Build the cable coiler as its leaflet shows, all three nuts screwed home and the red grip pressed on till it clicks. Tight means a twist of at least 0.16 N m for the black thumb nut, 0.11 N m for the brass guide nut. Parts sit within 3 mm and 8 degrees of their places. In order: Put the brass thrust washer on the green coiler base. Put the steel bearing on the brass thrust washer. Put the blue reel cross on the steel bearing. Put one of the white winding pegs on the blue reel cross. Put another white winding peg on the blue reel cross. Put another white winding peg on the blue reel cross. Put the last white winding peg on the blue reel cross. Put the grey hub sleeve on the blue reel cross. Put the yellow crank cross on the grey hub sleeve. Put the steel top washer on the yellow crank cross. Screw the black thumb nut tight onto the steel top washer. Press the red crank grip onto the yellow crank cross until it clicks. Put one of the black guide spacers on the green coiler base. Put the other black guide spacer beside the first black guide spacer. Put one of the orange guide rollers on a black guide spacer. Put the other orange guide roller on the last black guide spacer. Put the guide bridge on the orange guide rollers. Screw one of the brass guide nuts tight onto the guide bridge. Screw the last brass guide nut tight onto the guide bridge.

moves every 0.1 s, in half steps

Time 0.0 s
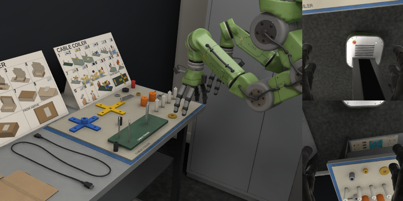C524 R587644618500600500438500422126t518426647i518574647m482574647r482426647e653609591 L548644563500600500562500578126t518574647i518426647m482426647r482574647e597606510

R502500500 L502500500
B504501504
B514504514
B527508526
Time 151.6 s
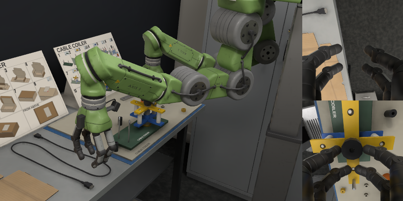C524 R510651590500600500412501548034t519474646i518525646m482511642r482490642e582613599 L471635452500600500576500435035t518525647i518475647m482475647r482525647e534595491

R487500506500394502500t500497500i500504500m500513503r500486503
R486498502500392502500t500498500i500503500m500513503r500486503
R486498500500392500500m500511503r500489503e490472499 Le498502500
R485498496500392500500
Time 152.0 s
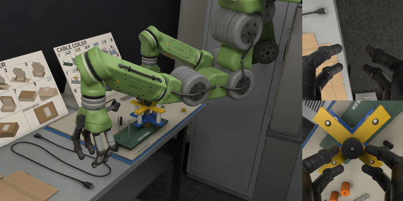C524 R506651591501600500405501469041t519471646i518528646m482525645r482475645e580608599 L471634453500600500576500435035t518525647i518475647m482475647r482525647e534595491

R487498492500392502500m500504501
R491500489500392502500m500502501r500498501
R494498487500392500500
R496498484500392500500
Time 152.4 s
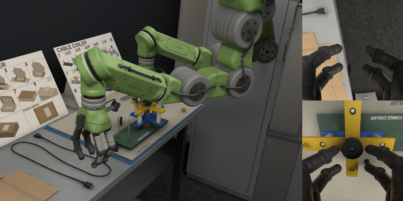C524 R503651588500600500459500409041t519471646i518529646m482529647r482472646e578604598 L471635452500600500576500435035t518525647i518475647m482475647r482525647e534595491

R500498484500392500500
R502498484500392500500e500500496
R506498483498392500500e500508496
R510498485498392500500e504506498
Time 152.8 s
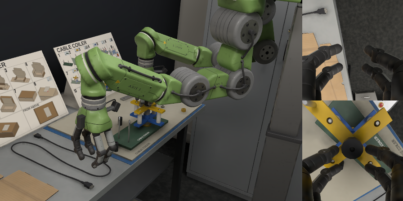C524 R503651584500600500539500408042t519471646i518529646m482529647r482471647e578603597 L471635453500600500576500435035t518525647i518475647m482475647r482525647e534596491

R515498488500392500500e508502497
R517500490500390502500e510504499
R517500494500390500500e512504499
R520500496500392500500e510506501
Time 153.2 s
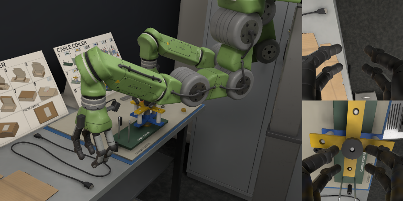C524 R506651582500600500594500467042t519471646i518529646m482529647r482471647e580604596 L471635453500600500576500435035t518525647i518475647m482475647r482525647e534596491

R520498500500392500500e514506500
R521498504500392500500e514506502
R519498506500392500500e512508503 Le498498500
R517500510500392500500e513506505
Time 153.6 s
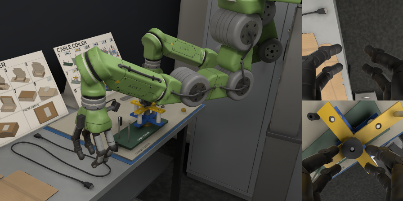C524 R510650582500600500588500547042t519471646i518529646m482529647r482471647e584605597 L471635453500600500576500435035t518525647i518475647m482475647r482525647e534596491

R516500514500392500500e511506505 Le500498500
R512500515500390500500e509504505
R510500517500390500500
R506498517500392500500
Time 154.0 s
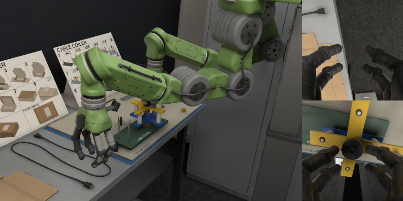C524 R512651585500600500525500597042t519471646i518529646m482529647r482471647e586605598 L471635453500600500576500435035t518525647i518475647m482475647r482525647e534595491

R502502518500392500500
R498504516500398500500
R499502510500438500500
R502500504500478500500
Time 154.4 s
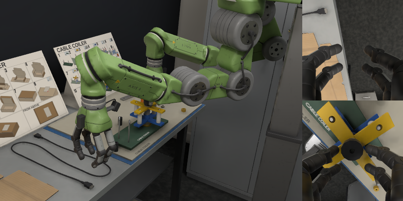C524 R511651588500600500458500591042t519471646i518529646m482529647r482471647e587602599 L471635453500600500576500435035t518525647i518475647m482475647r482525647e534595491

R502500502
hold
hold
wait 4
R504498502t500505501i500495501m500494500r500505500e498506500
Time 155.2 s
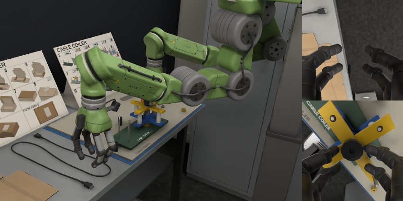C524 R511651588500600500457500590042t519471646i518529646m482529647r482471647e587602599 L471635453500600500576500435035t518525647i518475647m482475647r482525647e534595491

Rt500510501i500490501m500489500r500511500
R502498502500502500500t500511500i500489500m500489500r500511500
Rt500503499i500496499m500496499r500504499e498514498
Rt500506497i500491496m500493497r500506497e498518500
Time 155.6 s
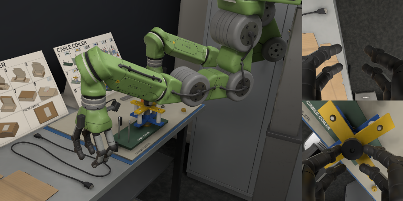C524 R512651588500600500458500591031t519476648i518523648m482519647r482481646e587603599 L471635452500600500576500435035t518525647i518475647m482475647r482525647e534595491

R502500502500504500500t500511495i500484494m500489495r500511495
R504498500500516500500m500489495
R506498497500534502500t500514496i500483494m500490497r500510497
R505498491500566502500m500495499r500505499
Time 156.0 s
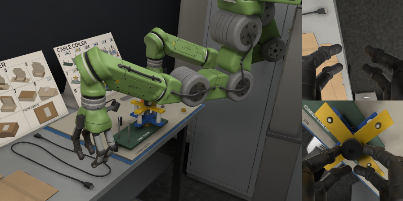C524 R512651588500600500470500595029t519477646i518522646m482508641r482492642e587605599 L471635452500600500576500435035t518525647i518475647m482475647r482525647e534595491

R505498487500594500500
R502498486500606500500
R498498484500610500500
R494498487500610500500
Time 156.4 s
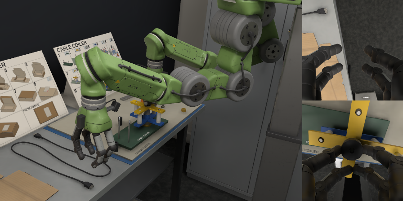C524 R512651584500600500544500590029t518477647i518522646m482507642r482493642e585609598 L471635452500600500576500435035t518525647i518475647m482475647r482525647e534595491

R493498489500610500500
R489498491500610500500e483502494
R487498494500608500500e485492496
R486498498500608502500e485496496
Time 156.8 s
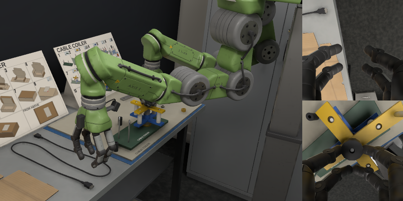C524 R509651582500600500596500528029t518477647i518522646m482507642r482493642e581611597 L471635452500600500576500435035t518525647i518475647m482475647r482525647e534595491

R484498502500610502500e483500496
R485498506500610500500e484498498
R487498510500610500500e482502500 Le498498498
R489498511500608500500e486504500 Le498496500
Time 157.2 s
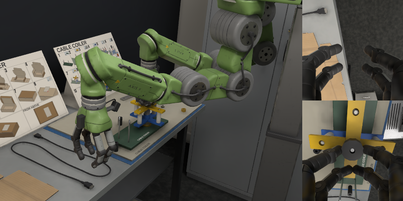C524 R505652582500600500585500447029t518478647i518523646m482507642r482493642e578611596 L471635452500600500576500435035t518525647i518475647m482475647r482525647e534595491

R490498515500608500500e490498501
R494498517500610500500e490498503 Le500496500
R496498519500610502500e497500504
R500498520500608502500e498502504
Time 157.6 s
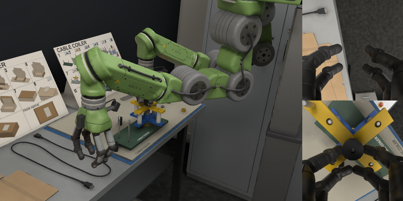C524 R503652586500600500519500402029t518478647i518523646m482507642r482493642e576611597 L471635452500600500576500435035t518525647i518475647m482475647r482525647e534595491

R504498520500608500500
R506498517500610500500e503500506
R510498517500610500500e509492505 Le498504498
R514498514500608500500e511496505
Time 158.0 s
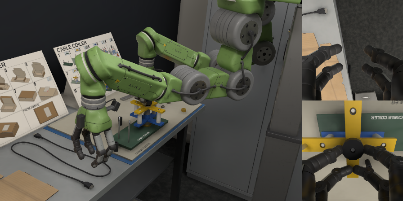C524 R504652589500600500440500420029t519479647i518523646m482507642r482493642e577611598 L471634453500600500576500435035t518525647i518475647m482475647r482525647e534595491

R516498512500608500500e511500505
R517498510500610500500e513502505
R519498508500610500500e512500503
R519498504498608500500e512502503
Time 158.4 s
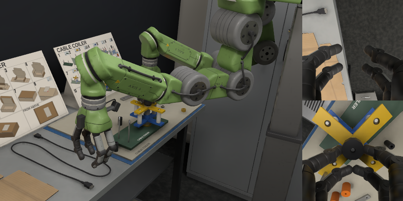C524 R507652591500600500400500490029t519479647i518523646m482507642r482493642e581612599 L471635452500600500576500435035t518525647i518475647m482475647r482525647e534595491

R518500500500608500500e514508500
R518498496500610500500
R515498492500602500500
R509498495500562500500
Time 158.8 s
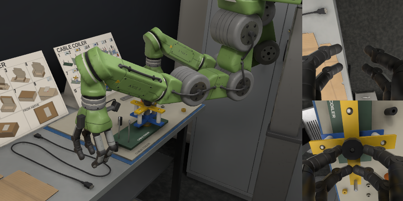C524 R511652590500600500424500565028t519478647i518522646m482507642r482493642e583615599 L471635452500600500576500435035t518525647i518475647m482475647r482525647e534595491

R504498500500522500500
hold
hold
Rt500510496i500487496
R500498502500496502500t500503499i500496499m500499500r500501500
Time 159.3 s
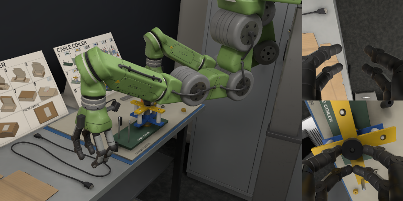C524 R511652590500600500431500572029t519478647i518522646m482507642r482493642e583615599 L471635452500600500576500435035t518525647i518475647m482475647r482525647e534595491

R500496504500482502500t500499500i500501500m500501500r500499500
R499494506500464500500t500499500m500502500
R493494507500434500500t500499500i500502500m500502500r500498500
R489496507500408500500t500499500i500502500m500503500r500497500
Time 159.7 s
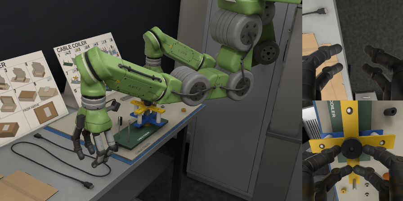C524 R510651591500600500413500549034t519474647i518524647m482508642r482492642e582614599 L471635453500600500576500435035t518525647i518475647m482475647r482525647e534595491

R487498506500396500500t500496500i500506500m500509502r500491502
R486500504500394500500t500495499i500506500m500516503r500485503
R486498500500394500500t500497499i500504500m500516503r500485503
R487498495500394500500i500501500m500512503r500488503
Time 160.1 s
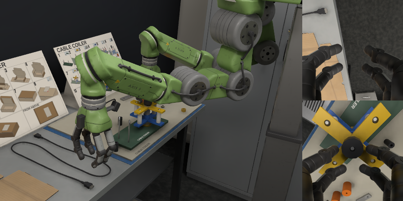C524 R506651591500600500404500472044t519470646i518530647m482522645r482479645e580609599 L471635453500600500576500435035t518525647i518475647m482475647r482525647e534595491

R489500491500392500500t500501500i500499500
R491500489498392500500m500504501r500496501
R492498487498394500500e494476497 Le498502500
R496498484500394502500e495480495 Le498504500
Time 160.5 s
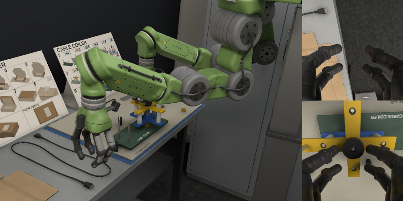C524 R503651589501600500455500411042t519471646i518529647m482528647r482472647e578605598 L471635453500600500576500435035t518525647i518475647m482475647r482525647e534595491

R500500484500392502500e497498494
R504504485500400500500
R503502492500440500500
R504500498500480500500
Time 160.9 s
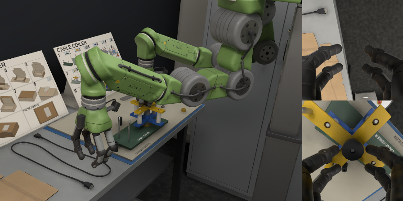C524 R503652586500600500521500402042t519471646i518529647m482529647r482471647e578604597 L471635452500600500576500435035t518525647i518475647m482475647r482525647e534596491

hold
hold
Rt500502500i500497500m500497500r500503500
Rt500508500i500491500m500492500r500509500
Rt500512500i500488500m500488500r500512500
